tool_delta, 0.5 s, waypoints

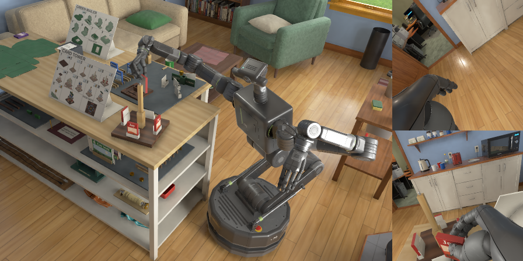R -222 953 1709, 42 64 -65, -80 -9 -60, 7, tips 15 36 124, 24 58 125, 6 58 125, -10 42 56, -22 42 51. L 432 1010 1042, 0 100 0, 51 0 86, 96, tips 15 12 123, 21 -106 124, 4 -106 125, -13 -107 122, -28 -104 102. Base. Camera 1183, 4 60 80, 100 -7 0

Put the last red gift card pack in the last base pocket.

R485511602547508460493t501511497i499495499m500494497r500500500l501499500 L500500500500500500500 B500500500
